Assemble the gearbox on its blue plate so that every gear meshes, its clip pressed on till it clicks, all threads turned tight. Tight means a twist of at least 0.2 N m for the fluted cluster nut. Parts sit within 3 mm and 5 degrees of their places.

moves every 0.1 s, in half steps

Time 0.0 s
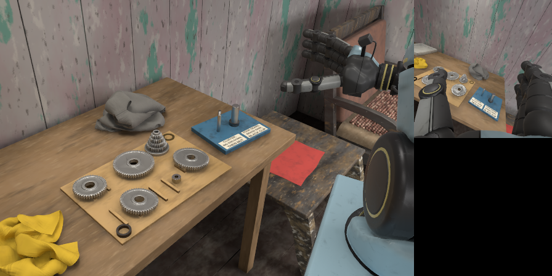C535 R563597473410507543541476588152t500408676i530590678m500590678r470590678e593484419

hold
Ri500503499r500503499
Ri500513494r500513494
Ri500520490r500520490
Ri500528483r500528483
Ri500522485r500522485
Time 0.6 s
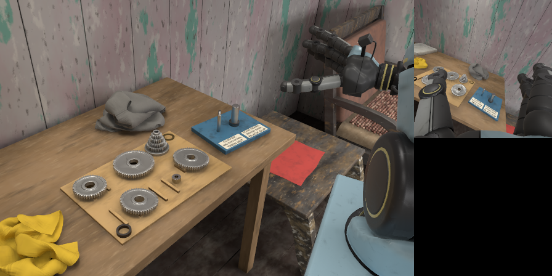C535 R563597473410507543541476588152t500407676i530615665m500590678r470615665e593484419

Ri500512491r500512491
Ri500506495r500506495
Ri500503497r500503497
hold
R497500504499500498500t500504500i500502498m500497500r500502498
R494500510499500494500t500507500m500493500
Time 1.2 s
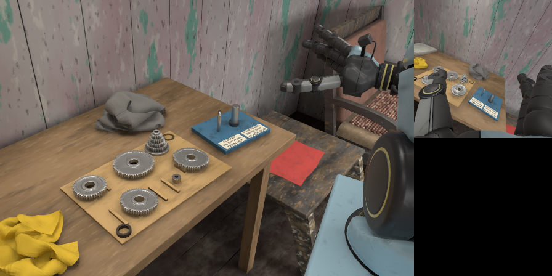C535 R563597473410508543541476588152t500408676i530621660m500589678r470621660e592483419

R491500516497502490500t500510500m500490500
R487500518495504487500t500510500m500490500
R477504524493504479500t500510499m500490499
R465508533491504471500t500508499m500490499
R449518539491506466500t500507500m500489500
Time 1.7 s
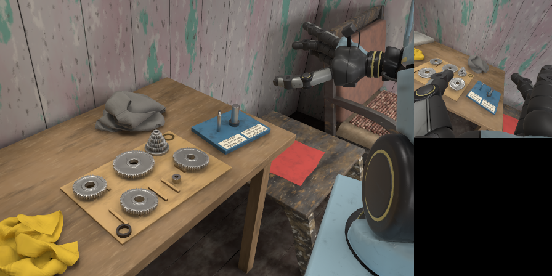C535 R558598480414524544539474589126t500423676i530622660m500573678r470622660e585478412

R433532541489508463500t500506500m500489500
R421546539488508461500t500507500m500489500
R411554533488506461500t500507500m500489500
R408560523488506461500t500508500m500490500
R407564517488508461500t500508499m500495500
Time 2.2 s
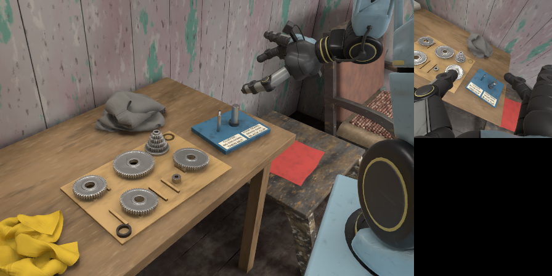C535 R537611489429554544534472590101t500432676i530622660m500557678r470622660e568473405

R408566511488508461500t500509500m500496500
R408568507487506464500t500509500
R409570504485506465500t500498500
R410572501485504465500t500508500i500501499m500482498r500501499
R409572500488504470500t500499500i500503497m500499500r500503497
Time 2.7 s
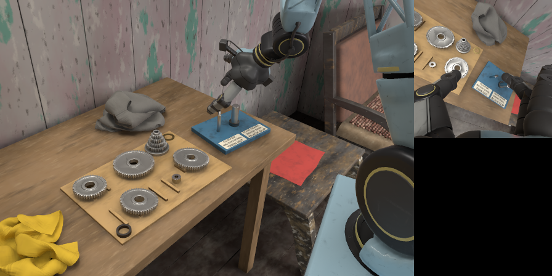C535 R514630491452579538530474592087t500439676i530622660m500550678r470622660e550476405

R410572499489504476500t500504500
R414574497491502487500m500504501
R416576496493498499500t500504499i500505496m500504500r500505496
R423572497489496513500t500503500
R432564496487494526500i500503497r500503497
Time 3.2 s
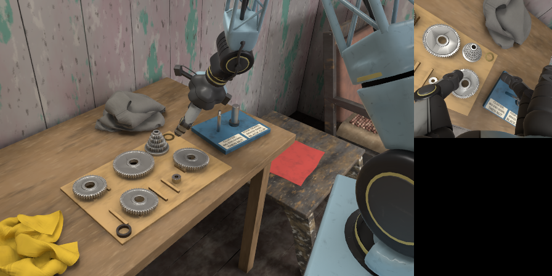C535 R491650490458585530528481594083t500444676i530624658m500551678r470624658e533489416

R452550499485494531500t500501500
R469536501487494530500
R482522501488494525500
R491514500492494518500
R494510501495496512500
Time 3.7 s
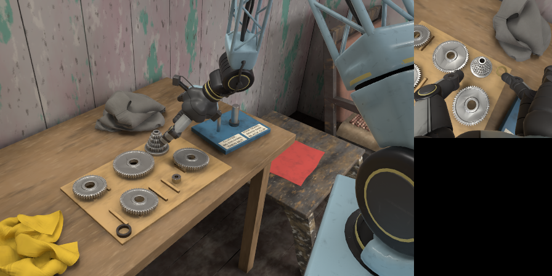C535 R482659490439577519526497597084t500445676i530625657m500552678r470625657e535501430

R492508502496498509500
R495504503
R500504500499500503500
hold
hold
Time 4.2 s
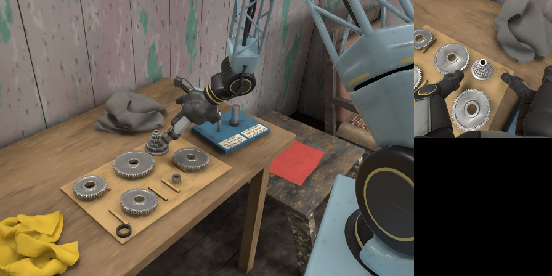C535 R481660490435574517525500597083t500445676i530625657m500552678r470625657e536503432

R496504502m500499500
R476526506t500504500m500496500
R456550511t500507500m500493500
R454552512t500510500m500490500e476546527
R468536508t500512500m500489500
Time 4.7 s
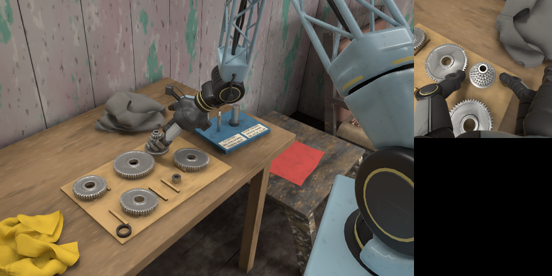C535 R474668492435575516525500597072t500451676i530625657m500546678r470625657e532511436

R484518504t500512500m500488500
R491510500t500512500m500488500
Rt500512500m500488500
Rt500512500m500493500
R500500500t500510497i500497503m500483495r500497503
